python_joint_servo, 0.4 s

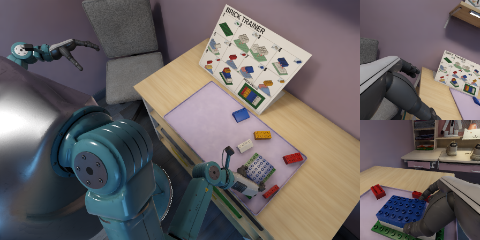R joints -39 22 16 120 -29 -69 145, 235 -539 54, 63 -30 -72, -42 -91 1, 39, tips 16 10 125, 15 82 125, 6 45 63. L joints -14 33 17 119 95 -53 13, 386 232 220, 5 -91 -41, -100 -2 -8, 96, tips 15 12 123, 21 -106 124, 4 -106 125. Torso joints 357. Base. Camera 22 -382 748, 41 24 -88, 41 -91 -5
right.servo_j([-0.682, 0.385, 0.275, 2.102, -0.512, -1.199, 2.539])
right.gripper.move(0.039)
right.move_thumb(0.016, 0.010, 0.125)
right.move_index(0.015, 0.082, 0.125)
right.move_middle(0.006, 0.045, 0.063)
left.servo_j([-0.246, 0.583, 0.290, 2.082, 1.654, -0.932, 0.233])
left.gripper.move(0.096)
left.move_thumb(0.015, 0.012, 0.123)
left.move_index(0.021, -0.106, 0.124)
left.move_middle(0.004, -0.106, 0.125)
torso.move(0.357)
base.move(0.000, 0.000, 0.000)

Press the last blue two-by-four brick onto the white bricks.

right.servo_j([-0.674, 0.382, 0.269, 2.098, -0.516, -1.200, 2.537])
right.gripper.move(0.024)
right.move_thumb(0.018, 0.040, 0.119)
right.move_index(0.018, 0.052, 0.119)
